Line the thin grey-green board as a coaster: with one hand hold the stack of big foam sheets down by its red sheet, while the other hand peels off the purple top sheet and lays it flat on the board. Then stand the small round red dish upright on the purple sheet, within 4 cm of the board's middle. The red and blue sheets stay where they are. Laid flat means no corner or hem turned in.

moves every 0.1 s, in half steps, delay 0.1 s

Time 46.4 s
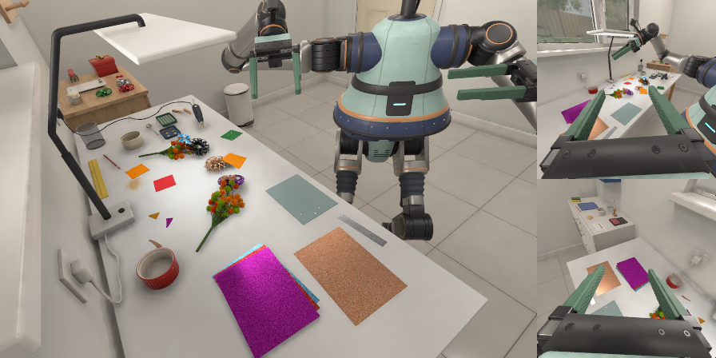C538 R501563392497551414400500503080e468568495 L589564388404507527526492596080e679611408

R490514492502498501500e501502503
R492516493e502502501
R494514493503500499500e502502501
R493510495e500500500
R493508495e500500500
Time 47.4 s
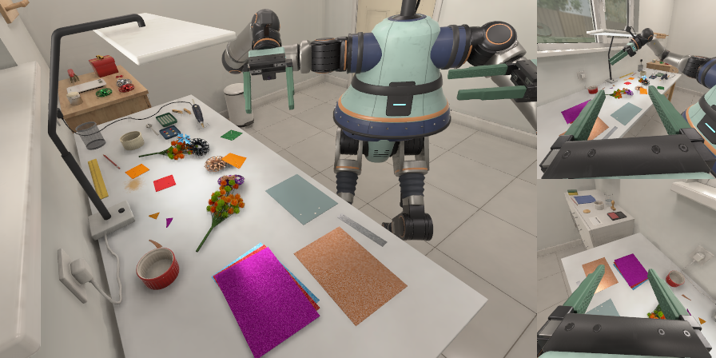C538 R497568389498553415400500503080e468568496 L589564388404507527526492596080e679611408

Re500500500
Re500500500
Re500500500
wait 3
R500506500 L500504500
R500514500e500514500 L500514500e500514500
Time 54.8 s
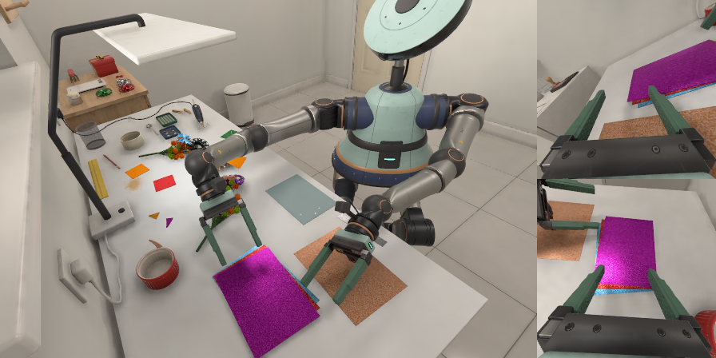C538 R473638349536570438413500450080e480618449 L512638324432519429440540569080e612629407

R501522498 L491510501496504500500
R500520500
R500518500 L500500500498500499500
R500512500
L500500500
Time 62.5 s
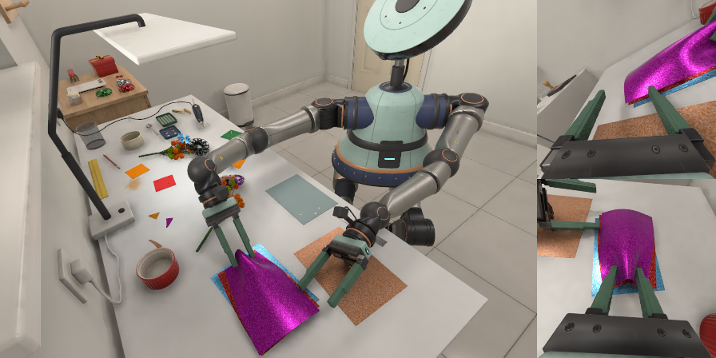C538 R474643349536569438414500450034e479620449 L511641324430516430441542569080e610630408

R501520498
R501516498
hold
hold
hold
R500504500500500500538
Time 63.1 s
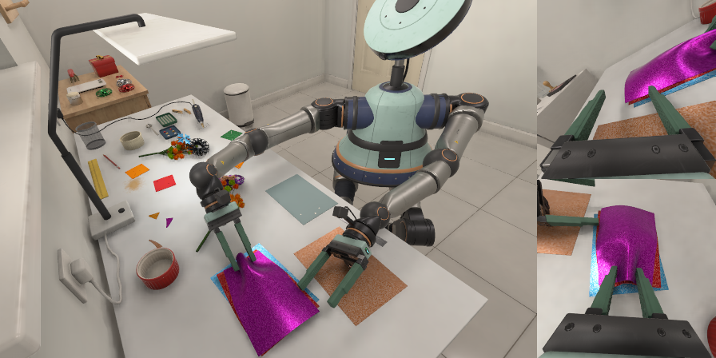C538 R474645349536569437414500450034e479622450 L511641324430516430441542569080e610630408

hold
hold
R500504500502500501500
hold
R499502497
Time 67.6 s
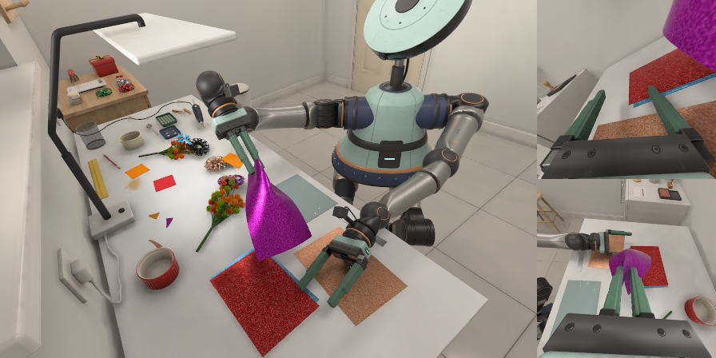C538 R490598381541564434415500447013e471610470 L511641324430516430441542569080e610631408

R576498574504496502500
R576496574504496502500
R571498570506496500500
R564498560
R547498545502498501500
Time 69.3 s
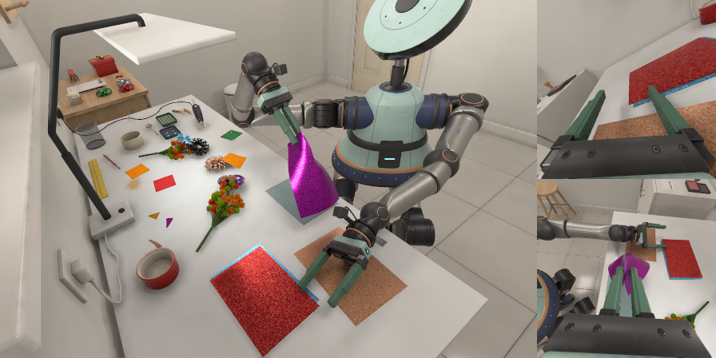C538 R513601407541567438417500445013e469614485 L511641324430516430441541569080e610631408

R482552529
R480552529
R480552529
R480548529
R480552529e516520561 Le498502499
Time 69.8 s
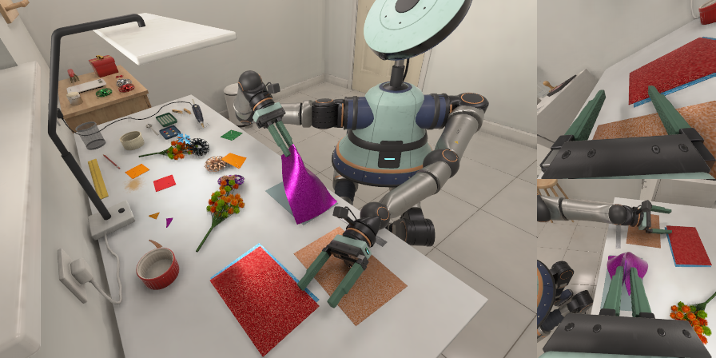C538 R507616415542567439417500444013e471620507 L511641324430516430441541569080e610631408

R480552529
R481554527
R481554525501500503523
R485548522
R489542517
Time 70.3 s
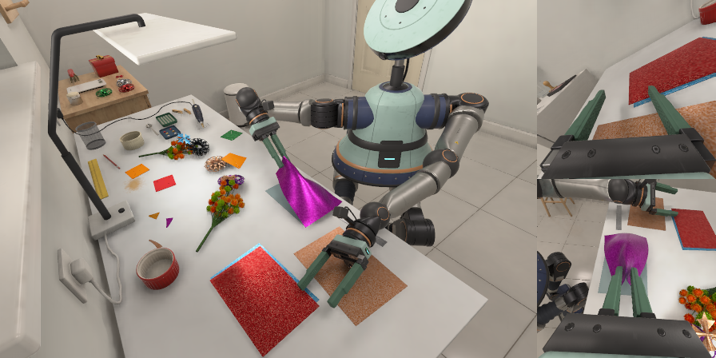C538 R502631423541567439417500444023e476624522 L511641324430516430441541569080e610631408

R491536511
R493530508
R495528507
R495528507
R496528505
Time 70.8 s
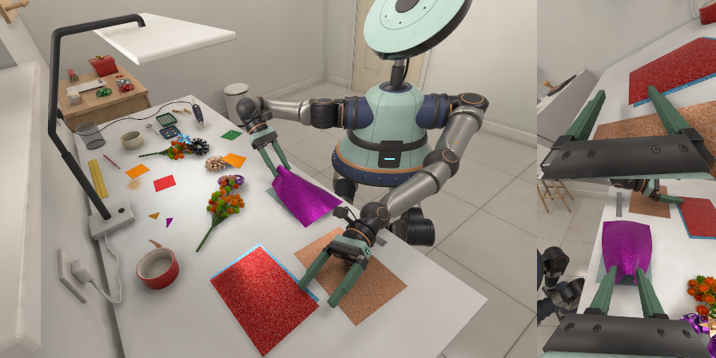C538 R501639425542567439417500444036e480625528 L511641324430516430441541569080e610631408

R496524505500500500540
R497514503500500500540
R500504500500500500540
R501502498502500501534
hold
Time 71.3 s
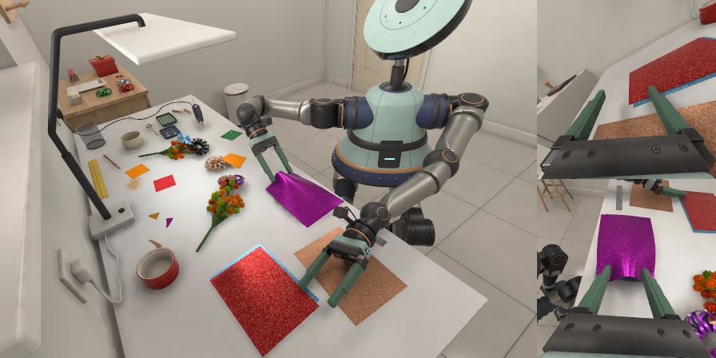C538 R500643426542567439417500444064e481625529 L511641324430516430441541569080e610631408

hold
hold
R500500500
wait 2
R499482497 L507492503
R497462492 L515476506
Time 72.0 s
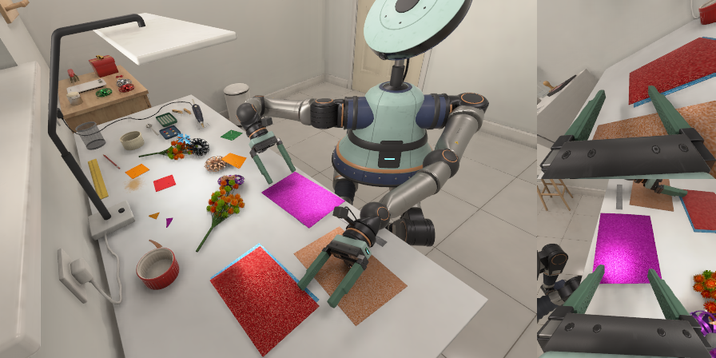C538 R500642426542568439417500444080e481625529 L511641324430516430441542569080e610631408

R497440486499502497500e479496466 L520462508503500499500
R491424479499504497470e472496452 L527460513504502500500
R476422462498512499500 L546462519511502500500
R464432445498520499500 L565464526517502500500
R450452432498526499500 L578462532520504499500e594482460
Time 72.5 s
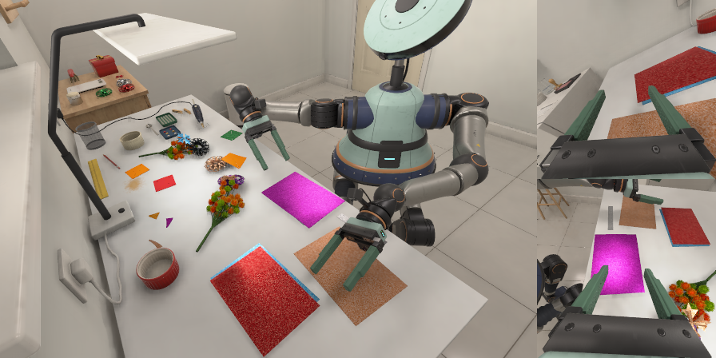C538 R495622417537567435413501451057e473622515 L522630330430522432441536573080e629630398

R440472424498532499500 L584462532522504498500
R437482421496536498500 L588460533524504499500
R435486420496538500500 L589460536526504500500
R434490424497536501500 L582462533524504499500
R430492422498536499500 L572466529522504500500
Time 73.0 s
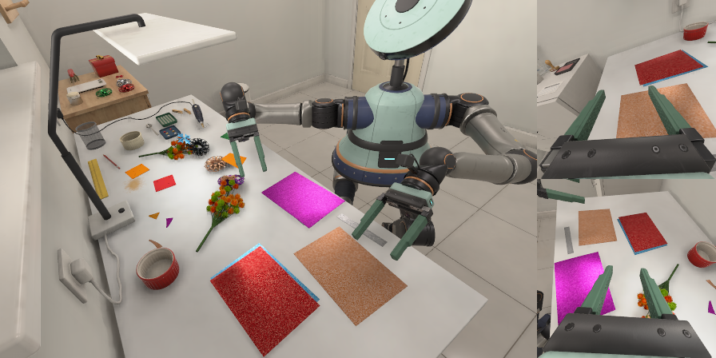C538 R480617398517565426402501478050e469619502 L544621338428536440444522580080e649626392

R428498421498536499500 L554474522515502500500
R426502422497534501500 L537484515511502500500
R424510426497532501500 L517492507
R424514426499530502500
R422518427499530502500e508490437
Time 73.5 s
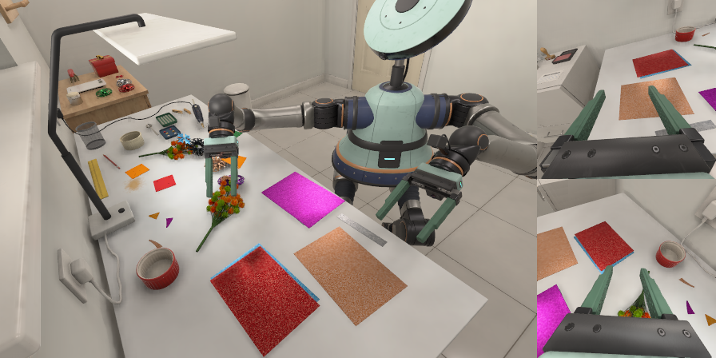C538 R458617374492565424401501512050e469617479 L555616343427541445446513583080e660623392

R421520429499528502500e512488438
R422520432499528502500
R424520432499528502500
R429518437499526502500
R435518443499522502500
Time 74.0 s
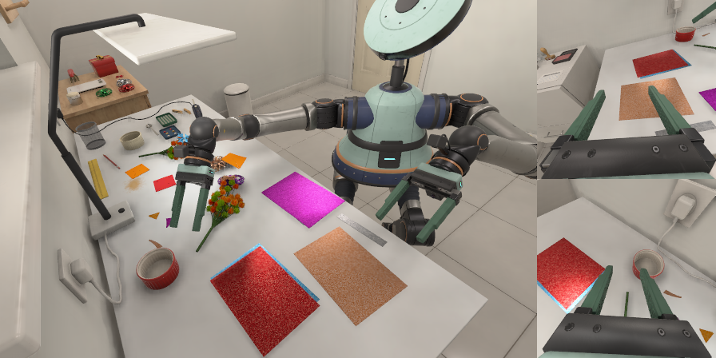C538 R438622355473565429407502536050e475614459 L554616343427541445446513583080e660623392

R452514459501516503500
R467508474501512503500
R481502488
hold
hold
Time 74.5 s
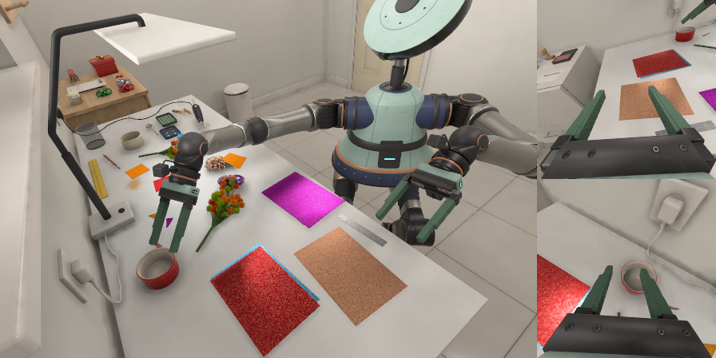C538 R430624349467565432410501544050e480611449 L554616343427541445446513583080e660623392

hold
R497514492
R493528484499500502500
R493534480
R493536480
R495536481
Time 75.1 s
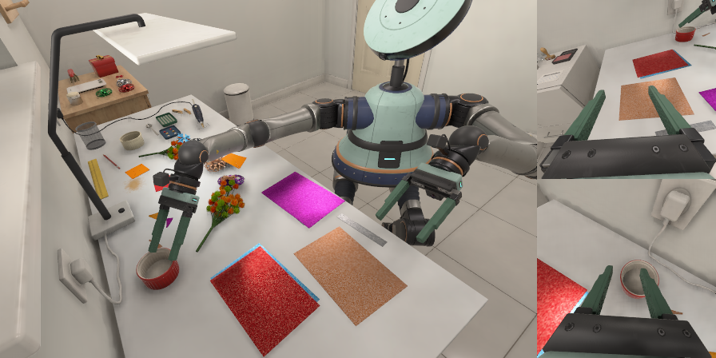C538 R429630345466564431410500544050e482613445 L554616343427541445446513583080e660623392

R495534485
R494530489
R496526490
R497528492
R497526492
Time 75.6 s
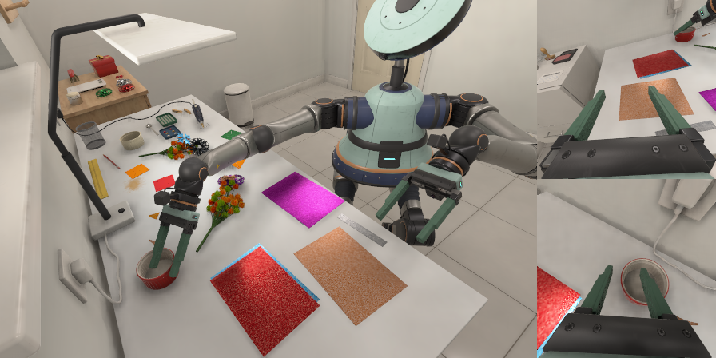C538 R427638342466564431410500544050e485616442 L554616343427541445446513583080e660623392

R497526492
R498522495
R498514499
hold
hold
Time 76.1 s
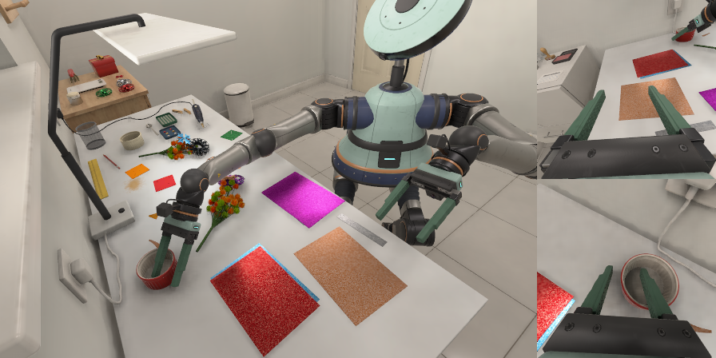C538 R427644340466564431410500544050e486618440 L554616343427541445446513583080e660623392

R500500500499500502460
R500500500499500502460
R498500499500500500460
R498500499500500500465
hold
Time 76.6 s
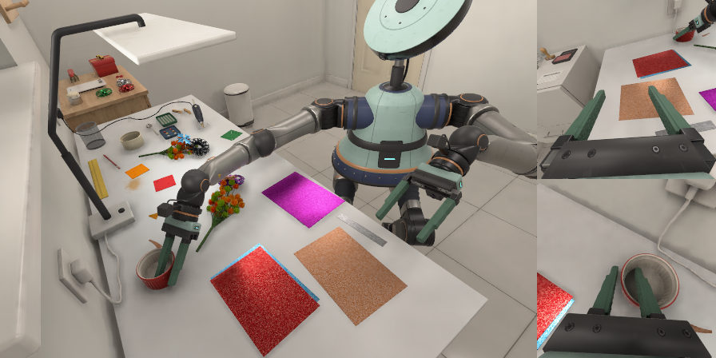C538 R427643340466564431410500544021e486618440 L554616343427541445446513583080e660623392

hold
hold
hold
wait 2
R502502501
R502496501
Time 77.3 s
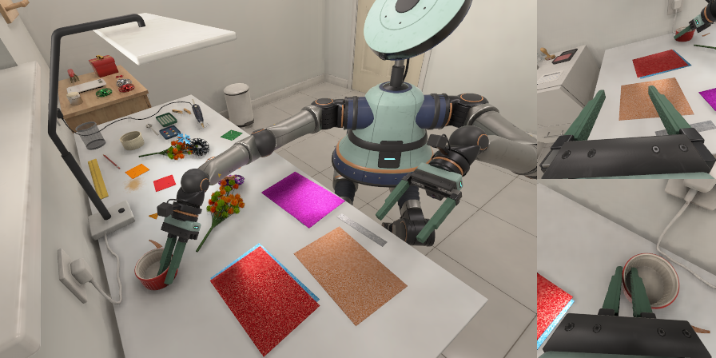C538 R427643340465563431410499544014e486618440 L554616343427541445446513583080e660623392

R501490503
R503484503
R500482504
R501486503500500500500
hold
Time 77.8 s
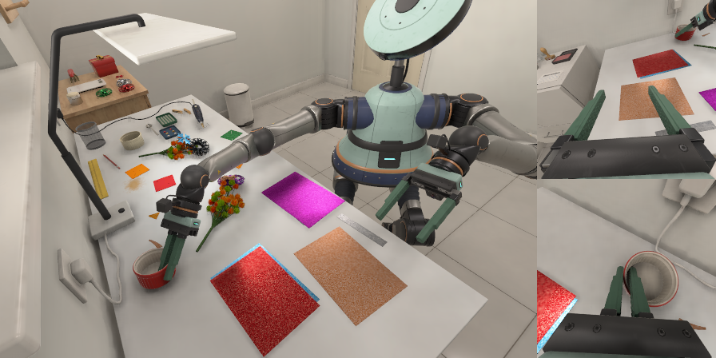C538 R427641341466564431410500544011e485617442 L554616343427541445446513583080e660623392

hold
hold
R510488502
R520480508
R532480511502498501500
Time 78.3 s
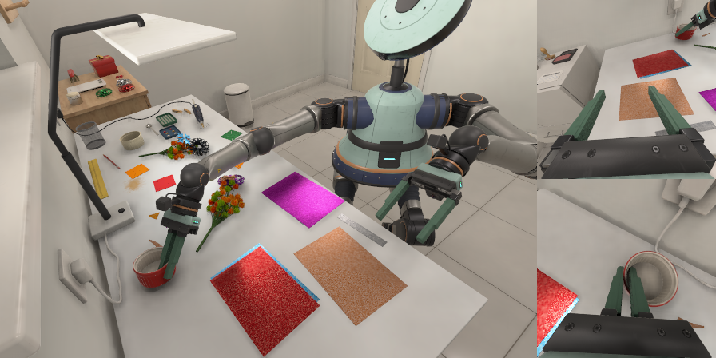C538 R428639341466564431410500544010e484617443 L554616343427541445446513583080e660623392

R545488512504496500500
R558492511504494500500
R569494511505492498500
R575496513505490498500
R577496518505490498500
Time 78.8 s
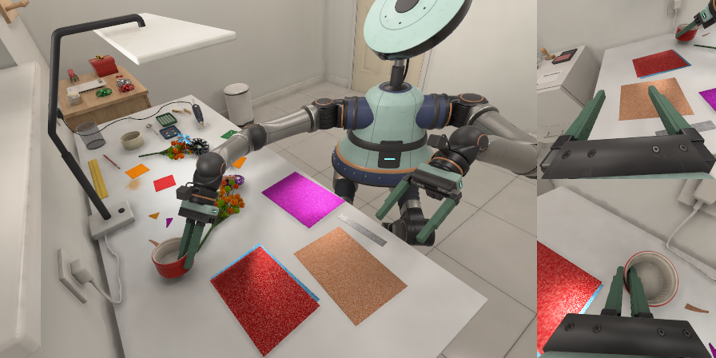C538 R444636345470567432408499540010e477618453 L554616343427541446446513583080e660623392

R575498524505488498500
R577498529507484499500
R577496538506480500500
R577496544504480500500
R578498547505478498500
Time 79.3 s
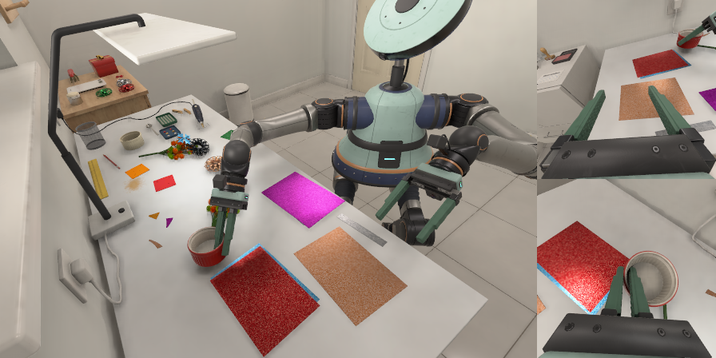C538 R463636352478570432404498529010e474619460 L554616343427541446446513583080e660623392

R577498549507478499500
R577498550506476500500
R574498552504476500500
R573500555504476500500
R569498558503476499500
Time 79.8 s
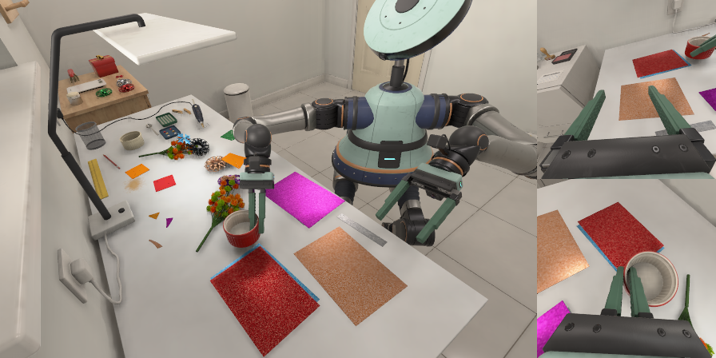C538 R486636368494574433400498506010e470620472 L554616343427541446446513583080e660623392

R564498560503476499500
R562498564502476501500
R559500567502476501500
R557500568500476500500
R558498571500474500500
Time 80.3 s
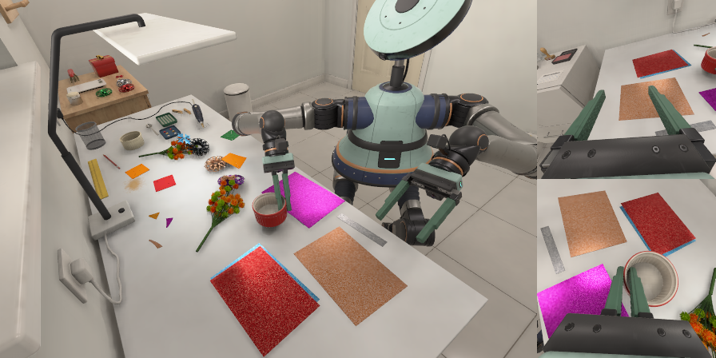C538 R501637383507575434401497487010e468620482 L554616343427541446446513583080e660623392

R558498569500474500500
R557498568500476500500
R554500565500476500500
R545502555500480500500
R532506539501486498500
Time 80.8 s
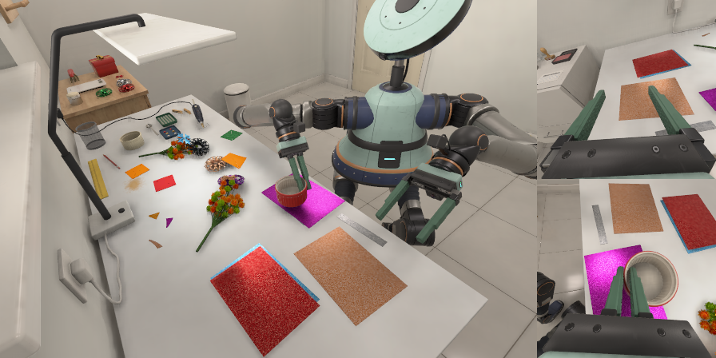C538 R517637403522575437407497465010e468620496 L554616343427541446446513583080e660623392

R521512523
R510516513500496500500
R504510506
R501502503
hold
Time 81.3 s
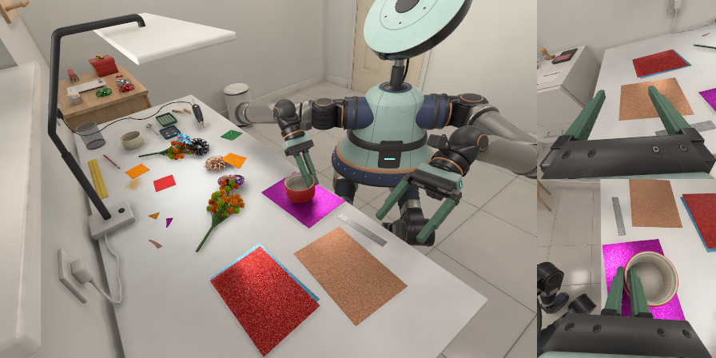C538 R522640409527575439409498458010e469620502 L554616343427541445446513583080e660623392

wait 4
R500496500
hold
hold
R500500500
hold
R500504500
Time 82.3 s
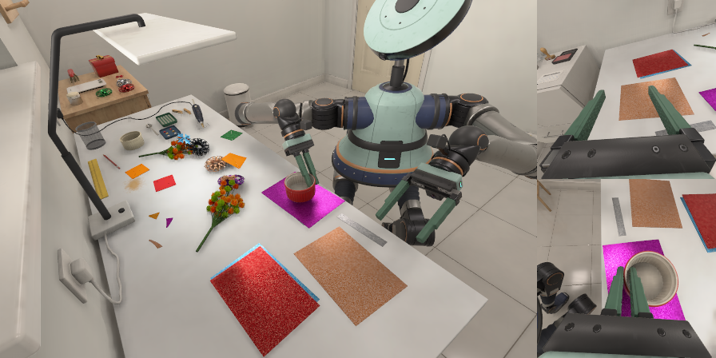C538 R522640409527575439409498458010e469620502 L554616343427541445446513583080e660623392

R500508500
R500510500
R500508500
R500508500
R500510500
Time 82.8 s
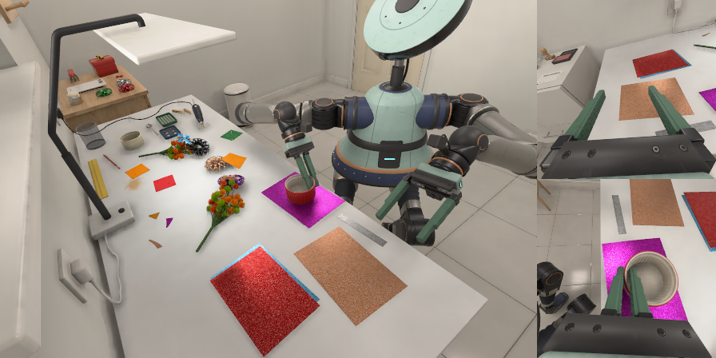C538 R522642409527575439409498458010e469620502 L554616343427541445446513583080e660623392

R500510500
R500508500
R500498500
hold
hold
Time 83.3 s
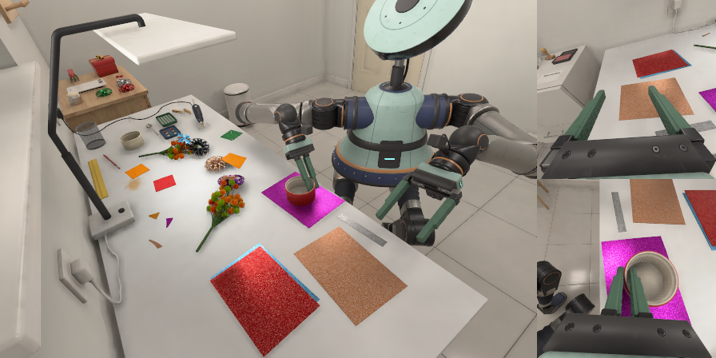C538 R522643409526575439409498458010e469620503 L554616343427541445446513583080e660623392

hold
hold
hold
R500500500500500500535
hold
hold
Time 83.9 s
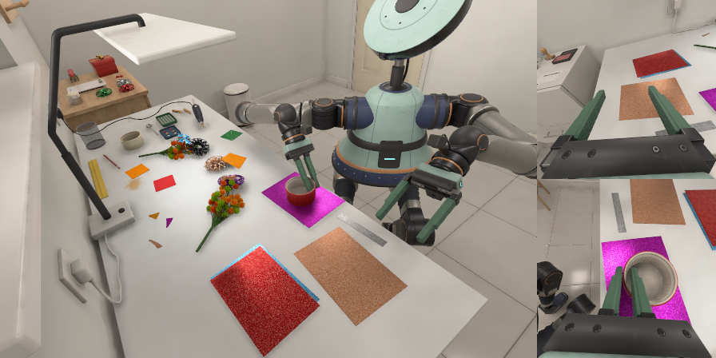C538 R522643409527575439409498458024e469620503 L554616343427541445446513583080e660623392

hold
hold
hold
R499496502
R498480504
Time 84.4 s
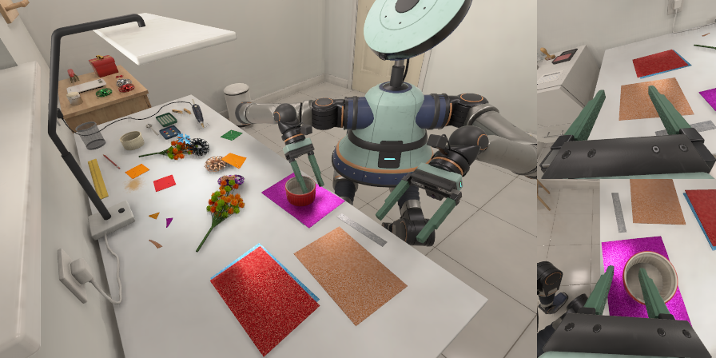C538 R522643409527575439409498458045e470620503 L554616343427541445446513583080e660623392

R498464504
R498450506
R494442510498502499500
R487438516496504498500
R478436523494504498500
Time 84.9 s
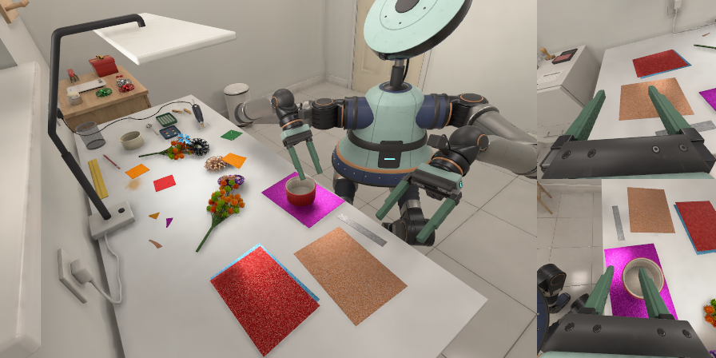C538 R520629412526574438409498460045e469619501 L554616343427541445446513583080e660623392

R466430531491506496500
R459430537488508493500
R460434535488508493500
R463442533491508494500
R475458524494506498500
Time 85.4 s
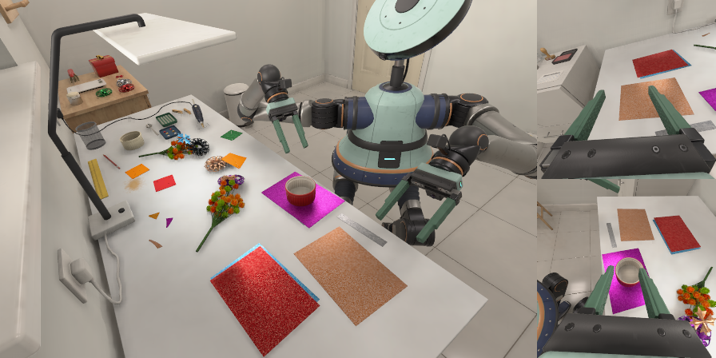C538 R511612420525566429406499466045e471620509 L554616343427541445446513583080e660623392

R484474513496504498500
R493488506
hold
hold
hold
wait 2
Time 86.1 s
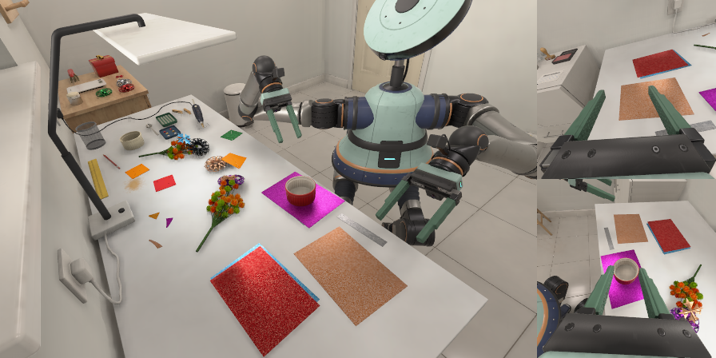C538 R508608423524565428405500468045e472620511 L554616343427541445446513583080e660623392

R500502500
hold
hold
hold
hold
hold
